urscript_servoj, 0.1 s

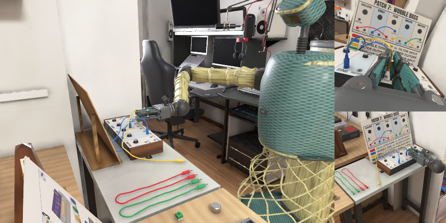R joints 90 46 77 123 -15 58 103, 810 -38 103, 94 35 0, 35 -94 0, 10. Torso joints 467. Base. Camera 846 1029 471, -15 -94 -31, -99 16 -1
servoj([1.5630, 0.7994, 1.3395, 2.1421, -0.2532, 1.0125, 1.7983])
rq_move(232)
set_torso([0.467])
set_base([0.000, 0.000, 0.0000])

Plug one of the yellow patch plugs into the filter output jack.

servoj([1.5602, 0.7998, 1.3388, 2.1408, -0.2645, 1.0130, 1.7986])
rq_move(254)
